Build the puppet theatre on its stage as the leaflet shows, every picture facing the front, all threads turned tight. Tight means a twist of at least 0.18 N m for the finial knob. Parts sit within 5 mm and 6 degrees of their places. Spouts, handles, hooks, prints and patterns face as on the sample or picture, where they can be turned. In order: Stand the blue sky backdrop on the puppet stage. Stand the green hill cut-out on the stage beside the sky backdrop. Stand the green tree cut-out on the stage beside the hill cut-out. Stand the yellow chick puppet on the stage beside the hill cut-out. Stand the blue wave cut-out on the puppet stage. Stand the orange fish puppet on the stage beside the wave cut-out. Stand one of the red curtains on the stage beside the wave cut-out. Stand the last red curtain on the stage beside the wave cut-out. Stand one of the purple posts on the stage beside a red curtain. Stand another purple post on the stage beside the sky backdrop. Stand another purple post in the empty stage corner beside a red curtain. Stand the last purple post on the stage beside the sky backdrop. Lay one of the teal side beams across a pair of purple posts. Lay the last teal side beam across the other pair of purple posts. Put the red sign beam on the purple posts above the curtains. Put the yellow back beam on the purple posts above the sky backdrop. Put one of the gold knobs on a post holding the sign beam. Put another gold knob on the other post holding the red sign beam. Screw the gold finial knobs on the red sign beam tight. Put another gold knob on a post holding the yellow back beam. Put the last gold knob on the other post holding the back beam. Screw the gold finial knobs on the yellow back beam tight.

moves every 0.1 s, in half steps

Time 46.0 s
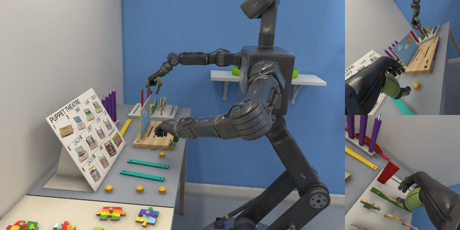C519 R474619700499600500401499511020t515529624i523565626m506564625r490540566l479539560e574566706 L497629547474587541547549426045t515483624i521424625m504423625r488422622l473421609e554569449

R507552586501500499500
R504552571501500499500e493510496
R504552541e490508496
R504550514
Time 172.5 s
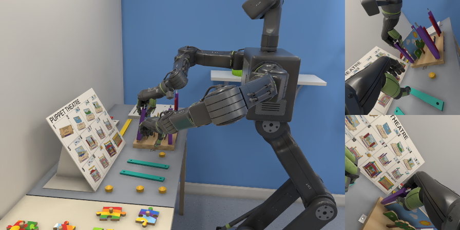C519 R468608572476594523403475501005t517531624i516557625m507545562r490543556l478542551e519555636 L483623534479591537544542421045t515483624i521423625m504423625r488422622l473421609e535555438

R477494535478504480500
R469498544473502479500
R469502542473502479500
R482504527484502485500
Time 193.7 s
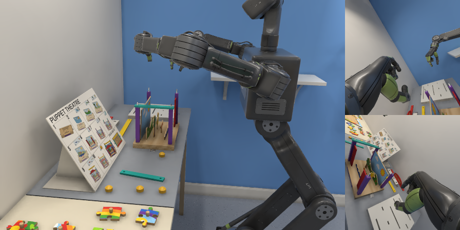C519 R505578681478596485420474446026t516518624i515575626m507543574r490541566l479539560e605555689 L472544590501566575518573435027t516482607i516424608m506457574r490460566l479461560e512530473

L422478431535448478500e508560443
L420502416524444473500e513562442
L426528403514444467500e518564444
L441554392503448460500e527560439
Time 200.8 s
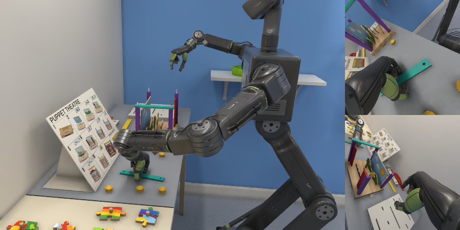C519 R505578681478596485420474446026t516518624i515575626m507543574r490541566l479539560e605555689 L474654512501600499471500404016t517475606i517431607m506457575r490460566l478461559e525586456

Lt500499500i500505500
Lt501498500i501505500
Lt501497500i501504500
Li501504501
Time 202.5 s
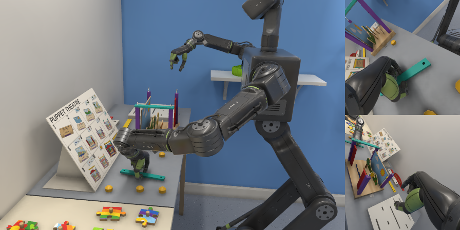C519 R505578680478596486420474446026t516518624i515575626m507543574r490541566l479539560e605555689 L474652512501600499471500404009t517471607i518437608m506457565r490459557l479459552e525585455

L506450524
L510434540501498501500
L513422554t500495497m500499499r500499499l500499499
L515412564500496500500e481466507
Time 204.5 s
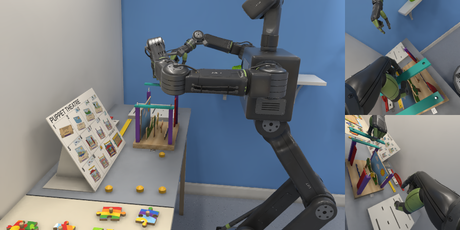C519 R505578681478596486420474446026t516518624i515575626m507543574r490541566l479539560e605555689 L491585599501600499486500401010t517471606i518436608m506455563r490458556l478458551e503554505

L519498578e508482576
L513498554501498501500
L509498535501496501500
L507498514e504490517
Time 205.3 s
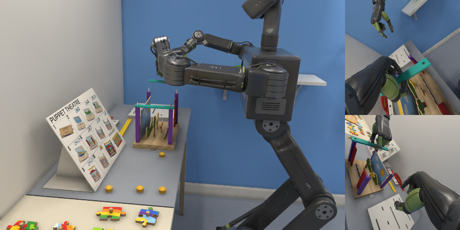C519 R505578680478596486420474446026t516518624i515575626m507543574r490541566l479539560e605554689 L493585613500600500490500401010t517471606i518436608m506455563r490458556l478458551e504550517

hold
B501497500
B504489500
B507477501
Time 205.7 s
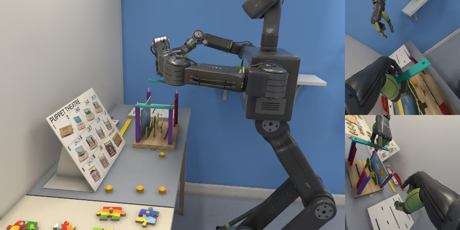C519 R505577681478596486420474446026t516518624i515575626m507543574r490541566l479539560e605554691 L493585614500600500490500401010t517471606i518436608m506455563r490458556l478458550e504550519

Lt500495498i502509495r500499500 B510466501
R501504508499498499500 B512458501
R502502507 B514455501
R501498501500500500500 B514456501
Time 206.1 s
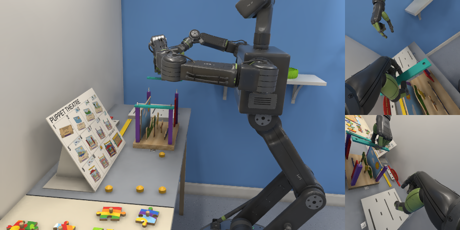C519 R501578700479597485420474446026t516518624i515575626m507543574r490541566l479539560e600554709 L489585633500600500490500401010t517471607i518437608m506455563r490457556l478458550e501550537

B512462501
B509470501
B505482501
B502493500
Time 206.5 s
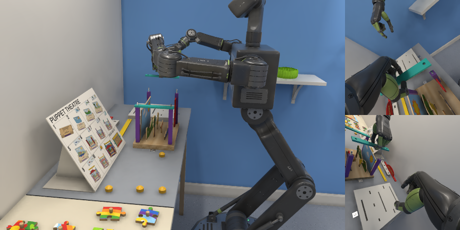C519 R497578714479597485420474446026t516518624i515575626m507543574r490541566l479539560e598554723 L486585647500600499490499401010t517471607i518437608m506455563r490457556l478458550e498550549

hold
L502496494
hold
hold
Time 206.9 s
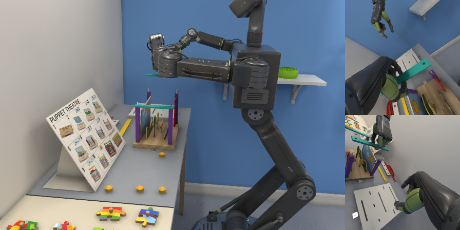C519 R498577713478597486420474445026t516518624i515575626m507543574r490541566l479539560e597554723 L486585645500600500490500400010t517471607i518437608m506455563r490457556l478458550e498550550

hold
hold
hold
hold
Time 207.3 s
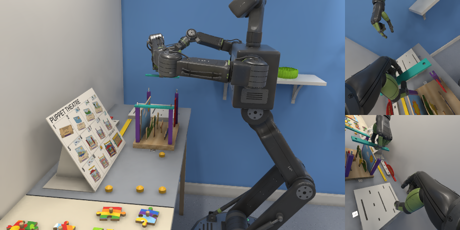C519 R498578714479597485420474446026t516518624i515575626m507543574r490541566l479539560e597554723 L486585647500600500490500400010t517471607i518437608m506455563r490457556l478458550e498550550

hold
L504510496502500504500
L507522495503500508500
L508534494503500508500
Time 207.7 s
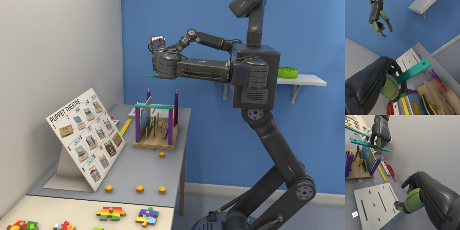C519 R498578714479597485420474446026t516518624i515575626m507543574r490541566l479539560e597554723 L487587646497600501490501401010t517471607i518437608m506455563r490457556l478458550e498551549

L508538491502502507500
L505532494502502504500
L503522497501500501500
L503512497
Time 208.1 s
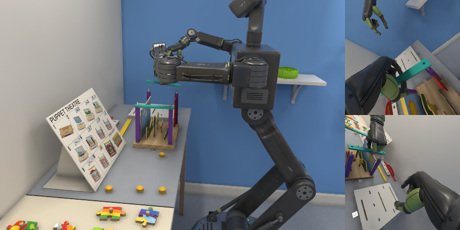C519 R498578714479597485420474446026t516518624i515575626m507543574r490541566l479539560e597554723 L488595645494600502489502401010t517471607i518437608m506455563r490457556l478458550e497555546

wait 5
L503496497
hold
hold
hold
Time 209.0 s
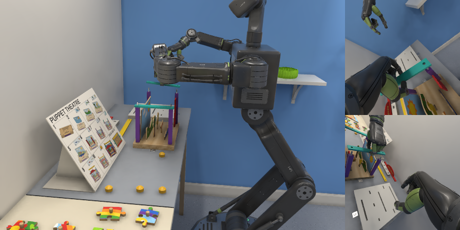C519 R498578714479597485420474446026t516518624i515575626m507543574r490541566l479539560e597554723 L488595645494600502489502401010t517471607i518437608m506455563r490457556l478458550e497556546

L500502497
L499508499501500499500
L497512500501502496500
L499510501
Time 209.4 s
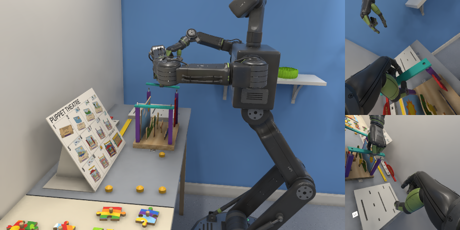C519 R498578714479597485420474446026t516518624i515575626m507543574r490541566l479539560e597554723 L487598646496600503488502401010t517471607i518437608m506455563r490457556l478458550e497557547

L500508500
L503506497
L503506497
L503508497
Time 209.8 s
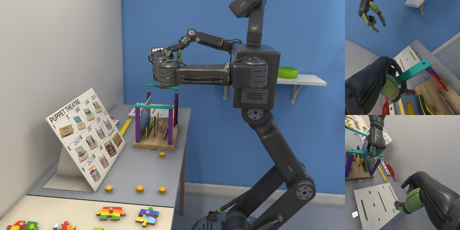C519 R498578714479597485420474446026t516518624i515575626m507543574r490541566l479539560e597554723 L487600646496600503488502401010t517471607i518437608m506455563r490457556l478458550e497559547

L503506497501500499500
L505504497500500497500
L505500497498500496500
L504500498
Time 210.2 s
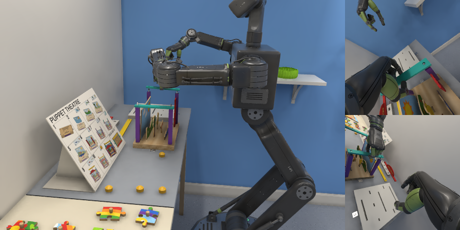C519 R498578714479597485420474446026t516518624i515575626m507543574r490541566l479539560e597554723 L488601646498600502488502401010t517471607i518437608m506455563r490457556l478458550e498560547

L501500499500502497500
L499498499
L500498497501498499500
hold
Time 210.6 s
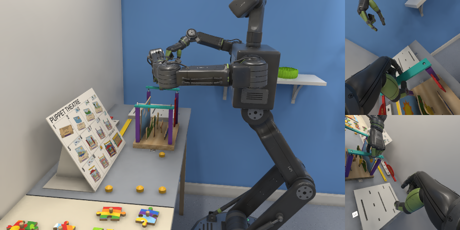C519 R498578714479597485420474446026t516518624i515575626m507543574r490541566l479539560e597554723 L487601646499600502488502401010t517471607i518437608m506455563r490457556l478458550e498561547

L504500496499498499500
L507498495500500497500
L504498498
hold
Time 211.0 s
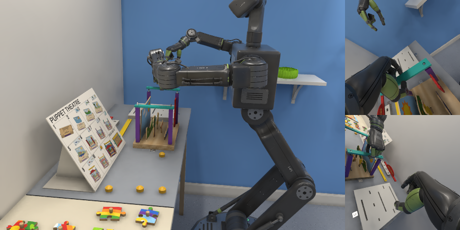C519 R498578714479597485420474446026t516518624i515575626m507543574r490541566l479539560e597554723 L488601646501600502489502401010t517471607i518437608m506455563r490457556l478458550e498561547

L500500497500500497500
L500502497500500494500
L500504500
L500506500500498500500
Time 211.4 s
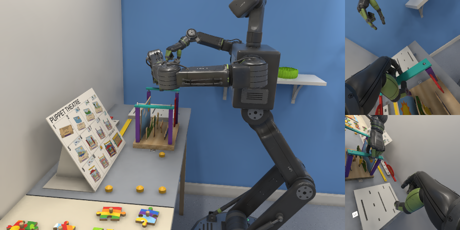C519 R498578714479597485420474446026t516518624i515575626m507543574r490541566l479539560e597554723 L487603646503600502489502401010t517471607i518437608m506455563r490457556l478458550e498562548

hold
L500500497
hold
hold
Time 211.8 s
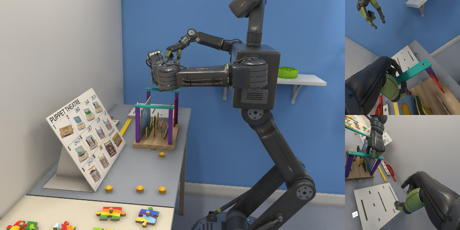C519 R498578714479597485420474446026t516518624i515575626m507543574r490541566l479539560e597554723 L487603646503600502489502401010t517471607i518437608m506455563r490457556l478458550e498562548

L503506497e500498503
L504514496500500497500e500504506
L503510497e502506504
hold
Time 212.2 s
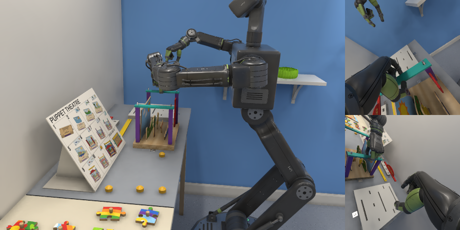C519 R498578714479597485420474446026t516518624i515575626m507543574r490541566l479539560e597554723 L487606646504600502490502401010t517471607i518437608m506455563r490457556l478458550e498563548

hold
hold
R503482497 Lt500498499i501505498
R503466497 Lt500499500i500501500
R503462497 Lt500502500i500498500
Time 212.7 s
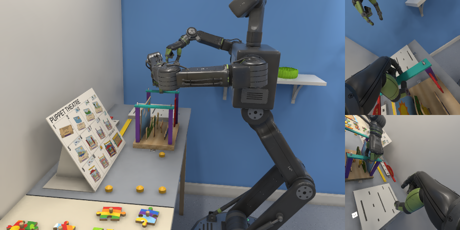C519 R498574714479597485420474446026t516518624i515575626m507543574r490541566l479539560e597554723 L487605646504600502490502401011t517471607i518436608m506455563r490457556l478458550e498563548

R501468499 L503494497t499505501i499496500
R501480499 L503480497t499510500i499489499m500501503r500501502l500501501
L502464494t499511501i499489499m500501506r500502504l501502505
R503496497 L501456474501496501500t499506500i499493500r500501503l500501504
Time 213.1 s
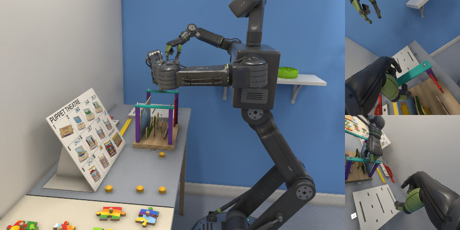C519 R498570714479597485420474446026t516518624i515575626m507543574r490541566l479539560e595554723 L487602645504600502490502401025t516480607i517426608m506456566r490458558l478459552e498561548

L498456448504492501500t499501499i499498500m500500506r500501506l501502504
L495466415504486501500t500499499m500500505l500501504
L492476391504482501500m500501505r500501505l501501504e500490391
L493482381504482501500r500500502e510486380
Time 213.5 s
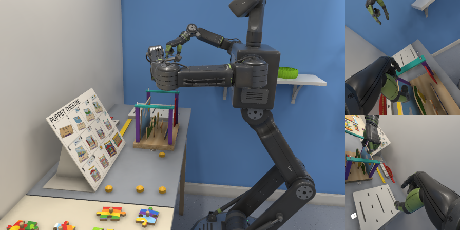C519 R498570714479597485420474446026t516518624i515575626m507543574r490541566l479539560e595553723 L486594629503600505500505400027t516482607i516424608m506456573r490460564l478461558e497558528

L493484381503482503500r500500502e520490384
L494484383503480503500l500500501
L494482383506480502500
L493484381504480501500
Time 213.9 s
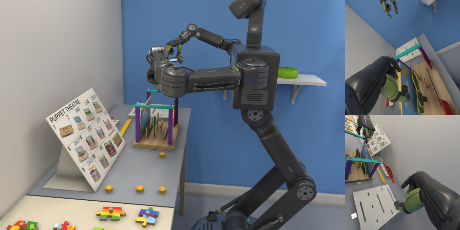C519 R498570714479597485420474446026t516518624i515575626m507543574r490541566l479539560e595555723 L484591603499600510514510402026t516482607i516424608m506457574r490460566l479461559e504557502

L491484380503480503500
L493484381503482503500e568494402
L493484381504482501500e576492407
L493484381504480501500
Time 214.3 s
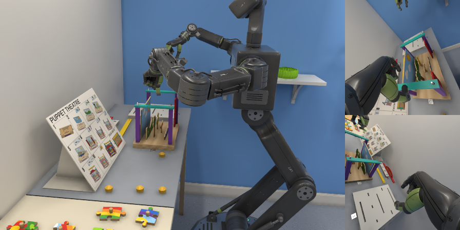C519 R498570714479597485420474446026t516518624i515575626m507543574r490541566l479539560e595554723 L482588577496599513529514405026t516482607i516424608m506457574r490460566l479461559e519557479

L494484383504480501500
L493482384503480503500
L493484381503480503500
L493486381506482502500
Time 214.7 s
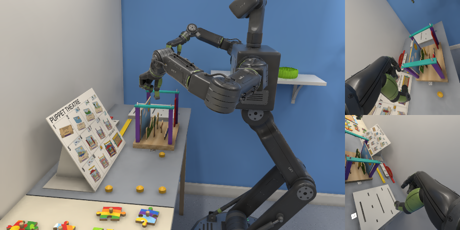C519 R498570714479597485420474446026t516518624i515575626m507543574r490541566l479539560e595554723 L480584551492598515543517411026t516482607i516424608m506457574r490460566l479461559e539557465

L493484381506482502500e590488462
L493482384503480503500e582484471
L491482383503480503500
L491484383504480501500
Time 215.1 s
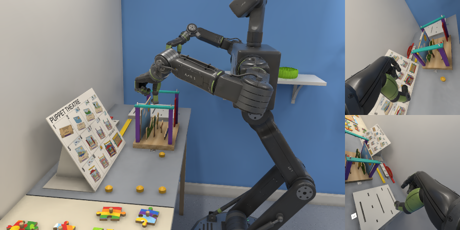C519 R498570714479597485420474446026t516518624i515575626m507543574r490541566l479539560e595554723 L478581525487598517555522420026t516482607i516424608m506457574r490460566l479461559e558554458

L493484387504480501500
L495486400503482503500
L496488417503486503500
L496492441501490501500
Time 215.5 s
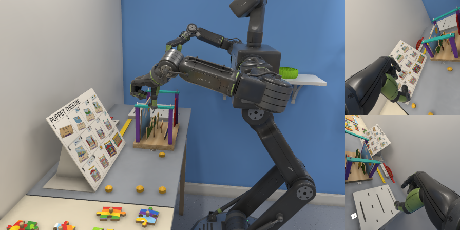C519 R498570713479597485420474446026t516518624i515575626m507543574r490541566l479539560e595554723 L477578503483597519565525429026t516482607i516424608m506457574r490460566l479461559e569552456

L498494460501494501500
L499496480
hold
hold
